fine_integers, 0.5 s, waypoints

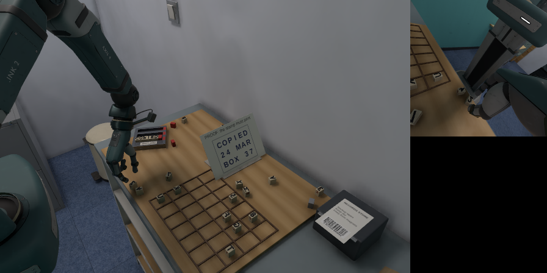R 360 205 64, 15 -11 -98, -91 -41 -9, 14, tips 15 27 124, 15 68 126, 6 43 74. Base. Camera 207 -482 655, 43 69 -58, 82 -57 -6
35992,20458,6391,26151,-16981,2901,1389,1478,2654,12389,1488,6759,12565,623,4326,7433,0,0,0

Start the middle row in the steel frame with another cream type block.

35604,19914,3738,26172,-16924,2856,1407,1467,2644,12388,1474,6717,12561,582,4347,7380,1,0,-3
